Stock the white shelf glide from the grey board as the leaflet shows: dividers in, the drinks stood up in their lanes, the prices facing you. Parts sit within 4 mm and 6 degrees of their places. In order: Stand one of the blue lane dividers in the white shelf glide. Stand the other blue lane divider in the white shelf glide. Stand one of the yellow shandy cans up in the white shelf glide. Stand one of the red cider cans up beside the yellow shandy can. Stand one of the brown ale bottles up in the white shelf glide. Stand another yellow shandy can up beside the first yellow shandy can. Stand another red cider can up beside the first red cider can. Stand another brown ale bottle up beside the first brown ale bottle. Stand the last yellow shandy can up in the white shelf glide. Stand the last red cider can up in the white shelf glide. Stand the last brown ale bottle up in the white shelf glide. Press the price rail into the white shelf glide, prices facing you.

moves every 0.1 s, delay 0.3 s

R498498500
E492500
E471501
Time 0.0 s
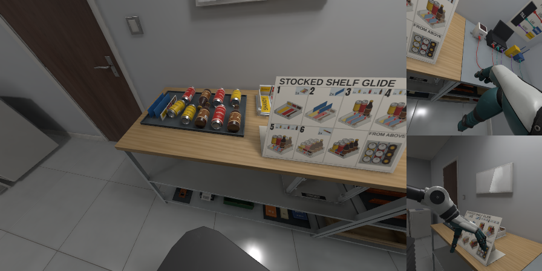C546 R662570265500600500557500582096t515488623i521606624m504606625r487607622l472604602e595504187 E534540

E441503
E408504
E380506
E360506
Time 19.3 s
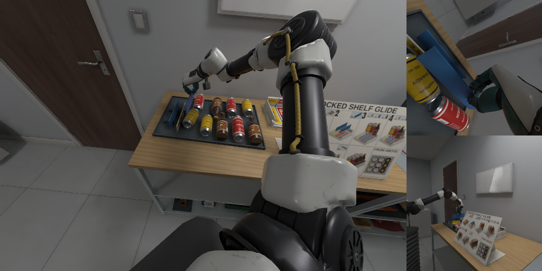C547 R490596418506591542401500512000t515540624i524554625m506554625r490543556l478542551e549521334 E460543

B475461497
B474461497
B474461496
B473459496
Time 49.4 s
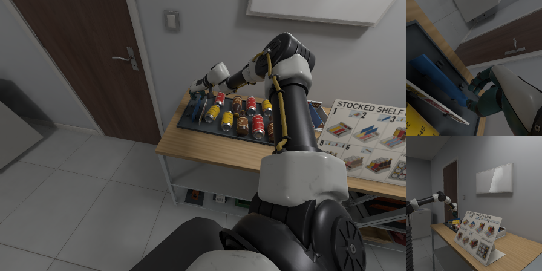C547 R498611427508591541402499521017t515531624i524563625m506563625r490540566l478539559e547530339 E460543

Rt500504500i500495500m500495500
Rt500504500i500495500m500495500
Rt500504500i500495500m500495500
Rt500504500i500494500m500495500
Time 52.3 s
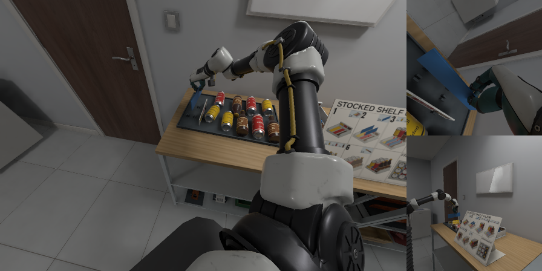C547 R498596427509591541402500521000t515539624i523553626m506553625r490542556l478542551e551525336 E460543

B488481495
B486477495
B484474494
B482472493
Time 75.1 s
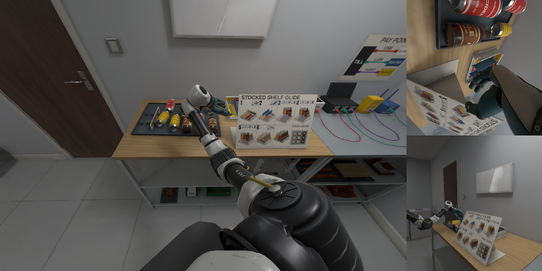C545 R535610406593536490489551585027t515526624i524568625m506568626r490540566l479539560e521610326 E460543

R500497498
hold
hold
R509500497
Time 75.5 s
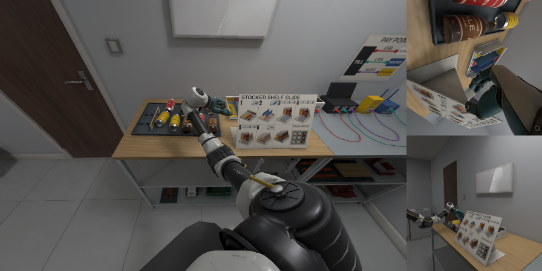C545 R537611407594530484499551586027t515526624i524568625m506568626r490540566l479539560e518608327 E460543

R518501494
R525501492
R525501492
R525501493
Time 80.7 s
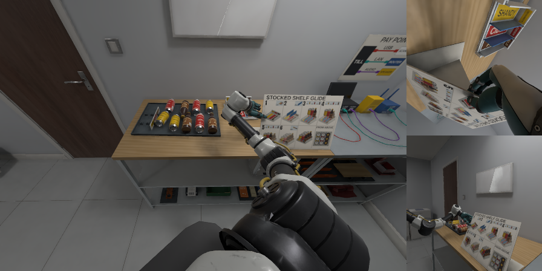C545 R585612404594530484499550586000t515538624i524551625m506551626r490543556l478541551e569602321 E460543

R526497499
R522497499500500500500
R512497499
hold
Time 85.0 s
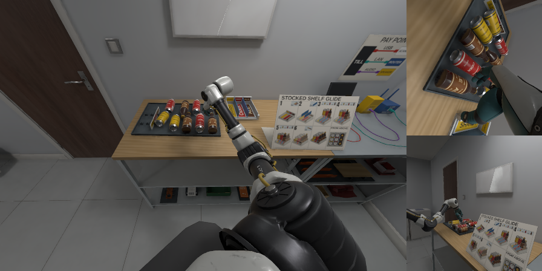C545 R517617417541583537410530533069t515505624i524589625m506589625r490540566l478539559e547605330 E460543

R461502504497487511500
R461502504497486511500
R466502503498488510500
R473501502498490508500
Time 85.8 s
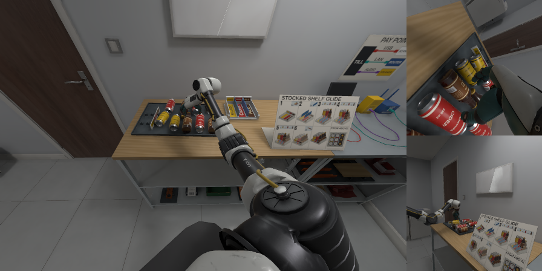C545 R484620421500593537400502495069t515505624i524589625m506589625r490540566l478539559e528599335 E460543

hold
hold
Rt500498500i499503500m499495499
Rt500493501i497508501m499478491
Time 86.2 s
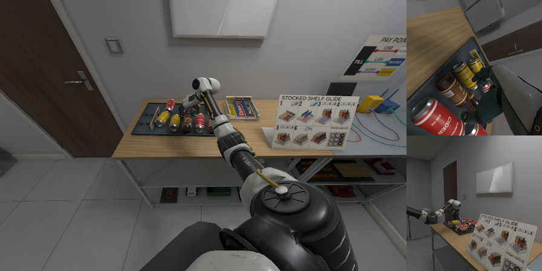C545 R482620422497593537400500493069t515505624i524589625m506589625r490540566l478539559e528598336 E460543

Rt500487500i494513500m499459469
Rt500487498i493512498m500463456
Rt500491498m501480462
hold
hold
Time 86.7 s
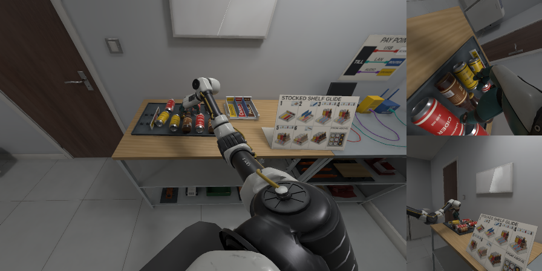C545 R483621422497593537400500493069t515497625i520599626m505563613r490540566l478539559e528598336 E460543

Rm500500498
hold
B504495499
B511486497
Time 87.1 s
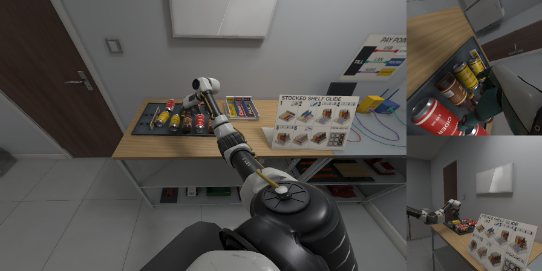C545 R483621422497593537400500493071t515488623i515605624m506543575r490540566l478539559e528598336 E460543

B519475494
B526467492
R500501504 B532459490
B537454489
B539451489
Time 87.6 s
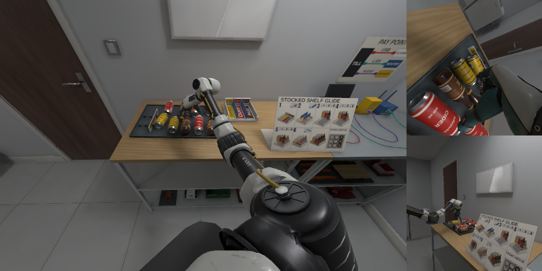C544 R483620423497593537400500493071t515488623i515605624m506543574r490540566l478539559e528598338 E460543

B539450488
B538451488
B535455489
B530462491
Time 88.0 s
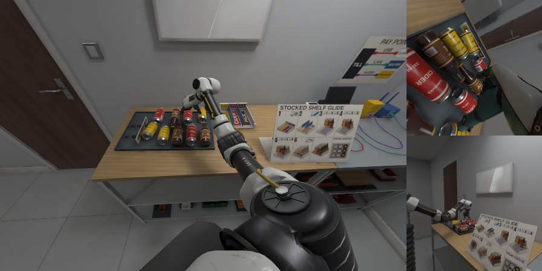C545 R483621422497593537400500493071t515488623i515605624m506543574r490540566l478539559e528598336 E460543

B524469493
B517478495
B509489497
hold
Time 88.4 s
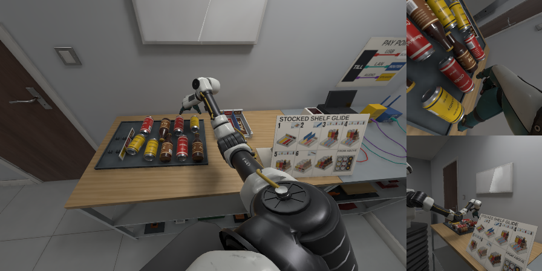C545 R482621421497593537400500493071t515488623i515605624m506543574r490540566l478539559e527598334 E460543

hold
hold
hold
hold
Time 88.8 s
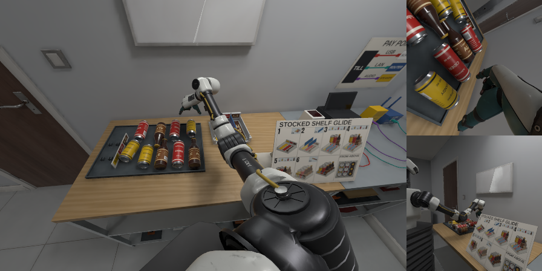C545 R482620420497593537400500493071t515488623i515605624m506543574r490540566l478539559e528599334 E460543

hold
hold
hold
hold
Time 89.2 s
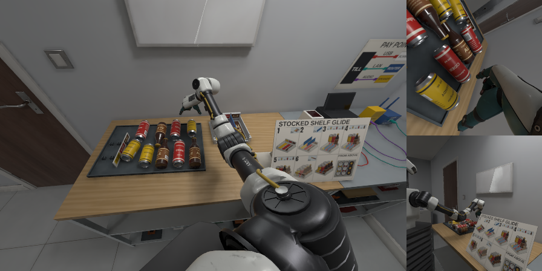C545 R483621422497593537400500493071t515488623i515605624m506543574r490540566l478539559e528598336 E460543

hold
hold
hold
hold
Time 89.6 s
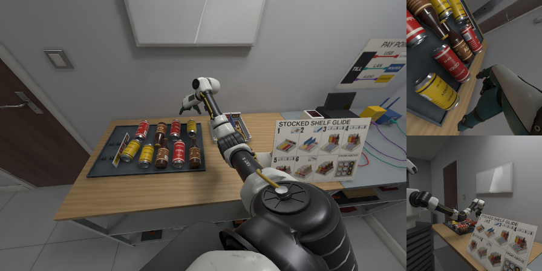C545 R482620422497593537400500493071t515488623i515605624m506543574r490540566l478539559e528598336 E460543

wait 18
R500505501t500510501i500484501
R501513503t500511501
R501516504t500514501i500493501
R501514504t500502500i500498500
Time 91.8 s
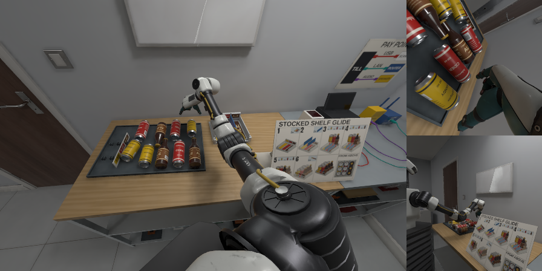C545 R482620422497593537400500493071t515488623i515605624m506543574r490540566l478539559e528598336 E460543

R500507502501500500500t500506501i500492501m500500499r500500499l501500499
R500502499t500504500i500497500m501500500r499500500l501500500
Rt500506500i500497500r499500500
Rt500501499i500502499m500500501r500500501
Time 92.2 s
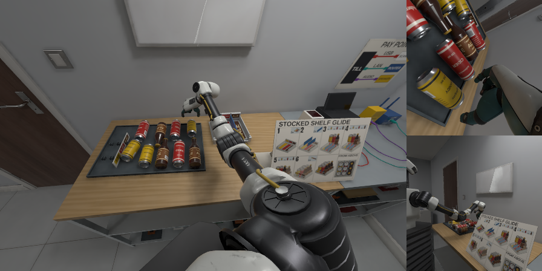C545 R483627424497593537400500493051t515501625i515592625m506543574r490540566l478539559e526598336 E460543

Rt500502500i500497500m499500500r501500500
R500503498t500499500i500502500
R499513498
R499522498
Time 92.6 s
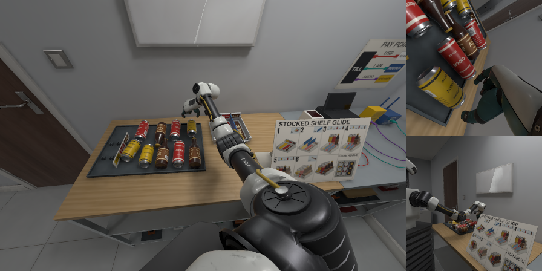C545 R483628424497593537400500493044t515506624i515587625m506543575r490540566l479539559e527599335 E460543

R500526498
R500524499
R500519499
R500513498t500511500i500488500
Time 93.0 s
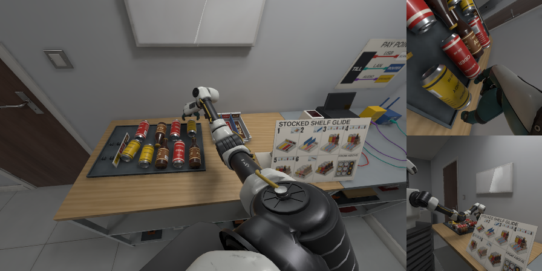C545 R483635424497593537400500493045t515505625i515588625m506543574r491540566l479539559e526600335 E460543

R500506498
R500501498t500510500i500489500
Rt500500499i500499500
Rt500506499i500494499m501500498r499500498l500501498
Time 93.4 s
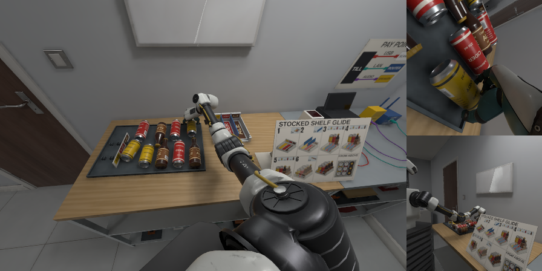C545 R483643424497593537400500493037t515510625i515582626m506543574r491540566l479539559e526602333 E460543

Rt501512499i501488498m501500497r499500497l500500497
Rm500500497r500500497
R500496499t501516498i501485498m500500497r500500497l501500497
R500490501m500500497r500500497
R500480503m500500497r500500497l501501498
R499468503m500500497r500500497l500500498
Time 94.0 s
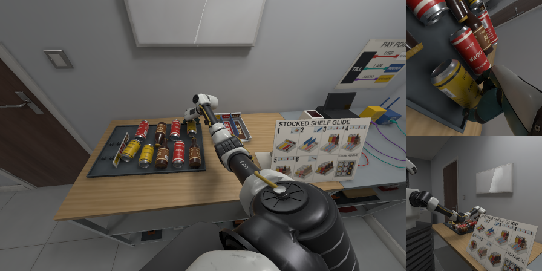C545 R483643424497593537400500493035t515511624i515579625m506544571r490540563l479539557e525602333 E460543

R500461499
R501464487m500500497r500501497l500501498
R502472475
R502484468m500500497
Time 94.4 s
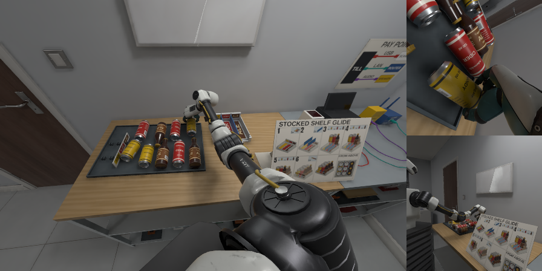C545 R483637425497593537400500493034t515512624i515579625m506544568r490540560l479540554e525599335 E460543

R503492469m500501498r500501499l500501499
R502498473
R501500479
R500500487i502484498r499501499
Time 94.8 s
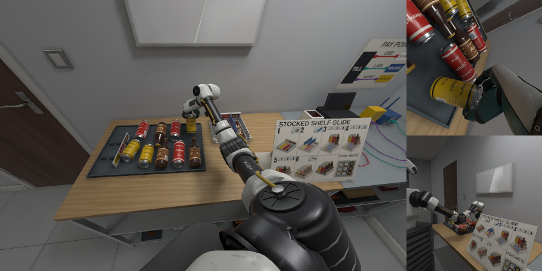C545 R483626418497592538400500493034t515512624i514579625m506544564r490541557l479541552e532604332 E460543

hold
R500499499
hold
hold
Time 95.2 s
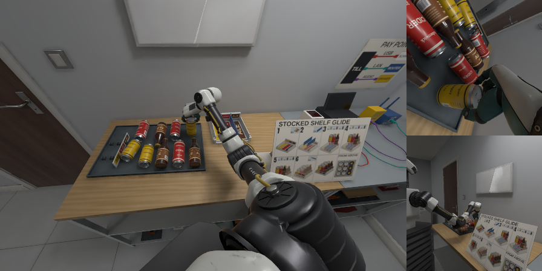C545 R484626410497593538400500493035t515512624i514579625m506545563r490542556l478541551e538609328 E460543

hold
R500488498503500500500t500519498i502482497r500501500
R500475498506500500500t501528495i503473494
R501461498509500501500t501530494i503471493
R505455499511502501500t501531494i503470493
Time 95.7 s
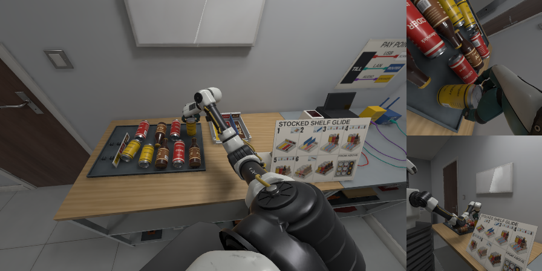C545 R484626410497593538400500493035t515512624i515579625m506545563r490542556l478541551e538608328 E460543

R520463504509508500500i504470493
R536476512505514500500
R547489517502518500500
R549495519501519500500
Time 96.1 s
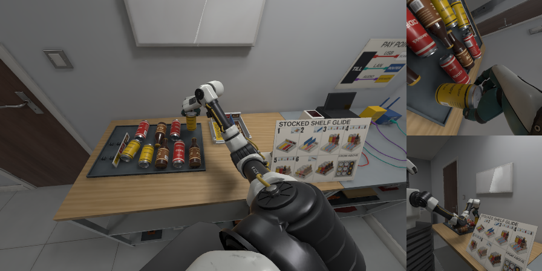C545 R485613410497588548400500494034t515512624i514579625m506545563r490543556l478541551e542607329 E460543

R549497519501519500500
R546498517501518500500
R538498513500515500500
R528497510500511500500
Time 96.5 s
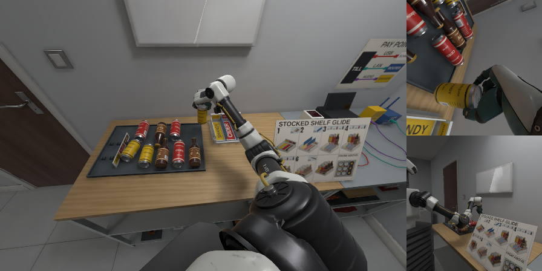C545 R503607417509585551402500517034t515513624i516579625m506545563r490543556l478541551e556601329 E460543

R519497507500508499500
R512498504501505499500
R507498501501503500500
R505497500501502500500
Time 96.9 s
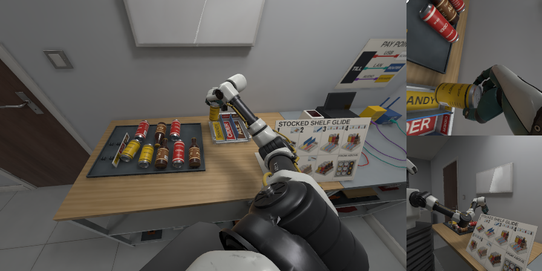C545 R519607423519586548408500538034t514513624i516579625m506545563r490543556l478541551e566596328 E460543

R503497499
R501497498500501500500
hold
Rt503531493
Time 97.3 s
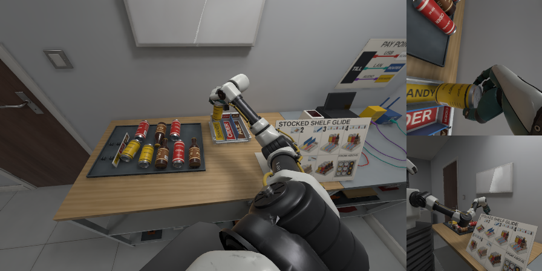C545 R523608425522585547410500543034t514513624i516579625m506545563r490543556l478541551e568595327 E460543

hold
R499499499502500499500
R499503501504500498500
R498509503505500498500
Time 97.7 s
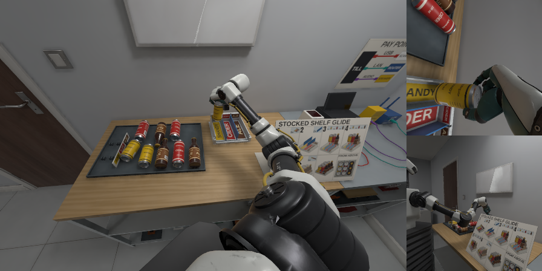C545 R524608425523585547410500544034t515513624i516579625m506545563r490543556l478541551e568595327 E460543

R499515504505500498500
R499520504
R499520504
R498516503
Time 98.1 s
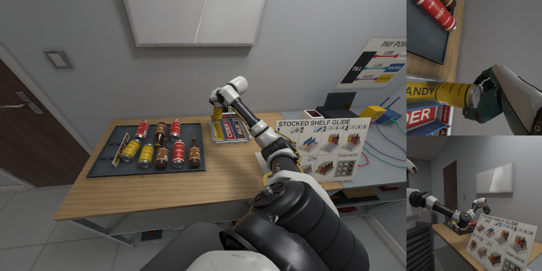C545 R523610426524583551410499544034t516513624i516579625m506545563r490543556l478541551e567597326 E460543

R499511502
R499507501
R500504500
hold
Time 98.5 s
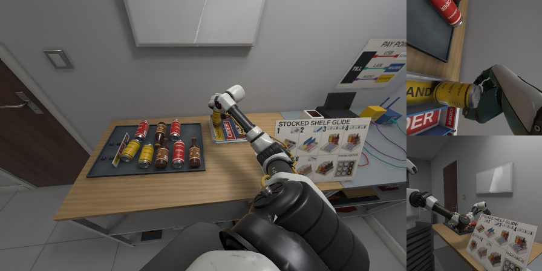C545 R523619429525581553410499544034t516513624i516579625m506545563r490543556l478541551e564602325 E460543

hold
hold
R500499499
R500501501
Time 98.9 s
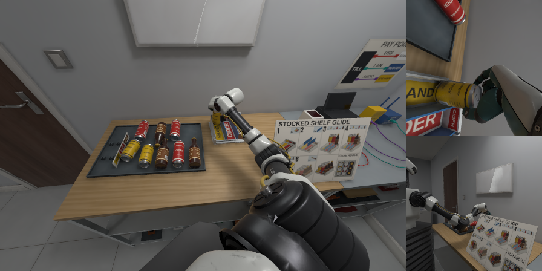C545 R523622429525581553410499544034t516513624i516579625m506545563r490543556l478541551e563603324 E460543

R500504501
R500504500
R500502498
R500499498
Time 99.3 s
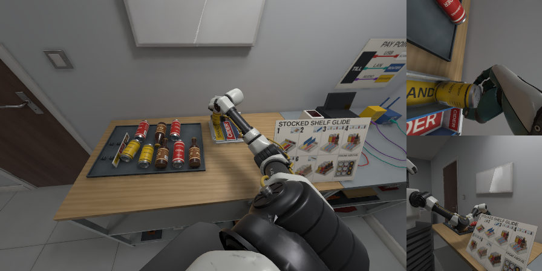C545 R523623430525581553410499544034t516513624i516579625m506545563r490543556l478541551e562603325 E460543

hold
hold
Rt500515498i501484498
Rt501500500i500500501
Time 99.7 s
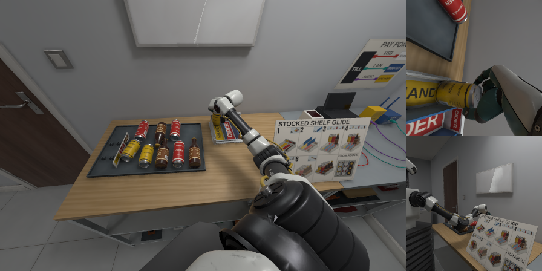C545 R523624430525581553410499544034t516513624i515579625m506545563r490543556l478541551e562604325 E460543

Rt500498500i500502500
Rt500496500i500503500
Rt499491500i500508500m500499503r500499502l500499501
R500498499t499493500i500509500m500500506r500500504l500499504
Rt500496500i500504500m500499507r500499504l500499503
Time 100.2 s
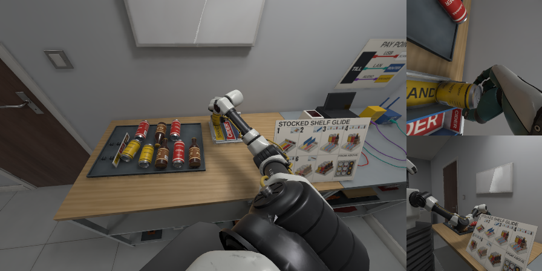C545 R523624430525581553410499544037t516511624i515582626m506545563r490543556l478541551e562604325 E460543

Rt500501500m500500506l501499505
Rt500501500m500500505r500497504l501499504
Rt500501500r500498504l501499504
Rm500500502r500499504l500500502
